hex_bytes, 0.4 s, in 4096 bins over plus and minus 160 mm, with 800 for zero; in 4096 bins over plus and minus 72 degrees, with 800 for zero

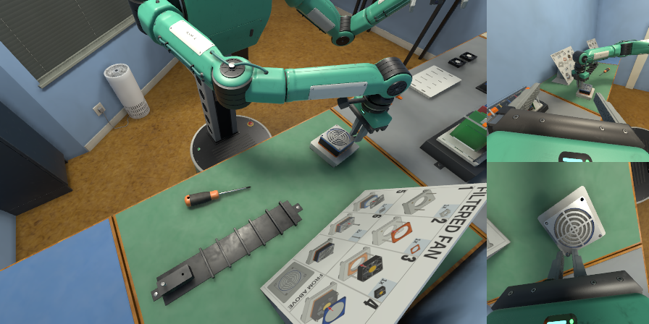R 336 549 466, 0 100 1, -26 0 97, 17. L 558 305 751, -43 18 -88, -85 23 47, 110. Base. Camera 630, -3 83 56, 100 4 0

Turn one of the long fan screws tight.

7FC8048007FE80274FDB4800800800800800800000800800800
